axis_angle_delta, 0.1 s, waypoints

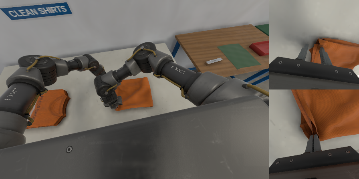R 360 75 62, 8 -1 -100, -7 -100 0, 2. L 572 98 27, -2 -26 -97, -6 -96 26, 39. Base. Head -12 62. Camera 113 -13 729, 46 -10 -88, -21 -98 0

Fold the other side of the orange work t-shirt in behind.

right position: 0.0 0.1 0.0; rotation: 0.79 0.55 0.26 0.9; gripper: 0.2
left position: 0.0 0.0 -0.2; rotation: 0.11 -0.99 0.04 0.1
base: 0.0 0.0 0.0
